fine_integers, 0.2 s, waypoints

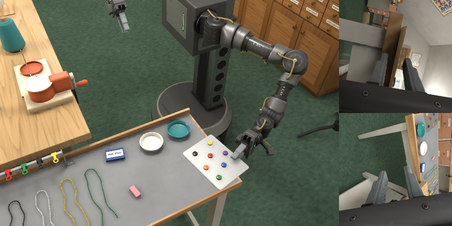R 455 139 229, -1 70 -71, -1 71 70, 30. L 313 793 0, 93 37 0, 0 0 100, 28. Camera 831 1289 946, -32 -62 -72, -89 46 0
45527,13891,22857,171,-28978,-11947,3038,31313,79331,-24,10056,14854,14785,2800

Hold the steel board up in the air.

45503,13890,22776,186,-29002,-11905,3038,31275,79331,-20,10049,14881,14785,2800
